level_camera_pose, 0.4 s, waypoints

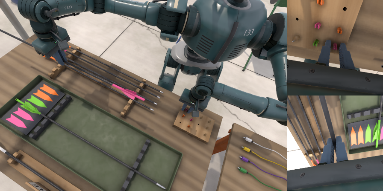R -277 498 426, 1 100 0, -46 0 -89, 7. L 268 676 319, 0 100 -1, -89 0 46, 20. Base. Camera 1517, 8 87 49, 100 -9 0
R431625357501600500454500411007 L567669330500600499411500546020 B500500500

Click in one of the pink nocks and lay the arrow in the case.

R431625357501600500454500411000 L567669330500600500411500546000
